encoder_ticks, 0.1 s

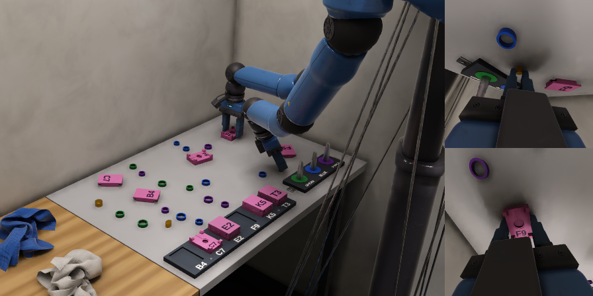R joints 26 21 65 0 -86 82, 507 -426 19, 0 0 -100, -95 32 0, 47. L joints -55 30 46 28 -82 74, 280 -247 25, -43 -20 -88, 42 -91 0, 13. Torso joints 767. Base. Camera -34 1447 966, 26 -85 -46, -95 -32 5
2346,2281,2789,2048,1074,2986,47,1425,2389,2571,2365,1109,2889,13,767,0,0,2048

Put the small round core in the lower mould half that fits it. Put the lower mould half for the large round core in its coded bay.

2346,2280,2795,2048,1069,2986,44,1425,2385,2583,2365,1103,2893,6,767,0,0,2048
